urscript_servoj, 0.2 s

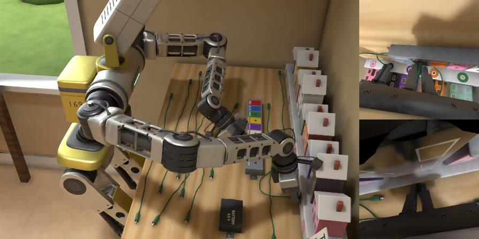R joints 99 32 -112 68 -88 61 -143, 621 -228 37, 33 0 -94, 0 -100 1, 11. L joints 88 16 -104 107 -151 68 90, 500 -52 49, 74 -27 -61, 34 94 0, 11. Torso joints 308. Base. Camera 417 -1077 951, -12 78 -61, 99 14 -2
servoj([1.7200, 0.5621, -1.9542, 1.1930, -1.5430, 1.0719, -2.4902]) # right
rq_move(230) # right
servoj([1.5323, 0.2726, -1.8227, 1.8726, -2.6351, 1.1903, 1.5772]) # left
rq_move(229) # left
set_torso([0.308])
set_base([0.000, 0.000, 0.0000])

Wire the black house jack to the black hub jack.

servoj([1.7098, 0.5458, -1.9484, 1.1549, -1.5471, 1.0525, -2.5049]) # right
rq_move(255) # right
servoj([1.5218, 0.2628, -1.8423, 1.8419, -2.6110, 1.1606, 1.5725]) # left
rq_move(254) # left
set_torso([0.307])
set_base([0.000, 0.000, -0.0001])
